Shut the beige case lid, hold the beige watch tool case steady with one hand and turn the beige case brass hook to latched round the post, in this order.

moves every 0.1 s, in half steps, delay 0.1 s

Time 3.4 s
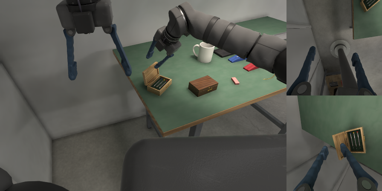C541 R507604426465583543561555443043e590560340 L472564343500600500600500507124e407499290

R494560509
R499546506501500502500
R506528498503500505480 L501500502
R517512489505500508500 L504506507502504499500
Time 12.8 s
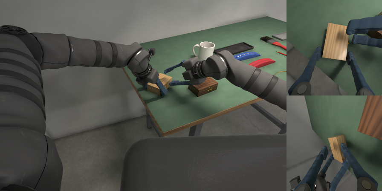C541 R526617415443557559540582459045e625592323 L510630409529587541581500442095e435540330

R527460478 L489472486
R522456479 L485456481
R519456478 L482438476
R518454479 L481426474
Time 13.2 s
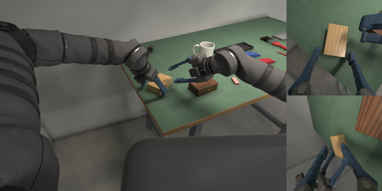C541 R530611411443557559540582459045e631589322 L508625407529587541581501442096e432537329

R516458480 L483424477
R513462483 L488430481
R510470486 L494446490
R506480491 L497462495
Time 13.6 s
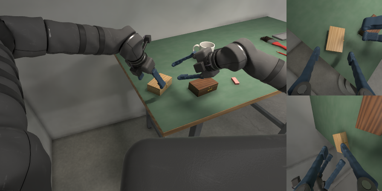C541 R533604408443557559540582459045e635586322 L505613403529586541581501442096e427530325

R502488496 L499480498
hold
hold
hold
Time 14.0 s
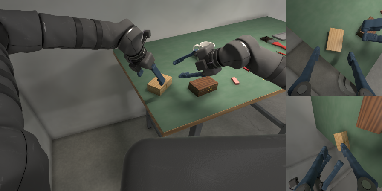C541 R533602408443557559540582459045e636585322 L505609403529587541581501442096e426528324

hold
hold
hold
hold
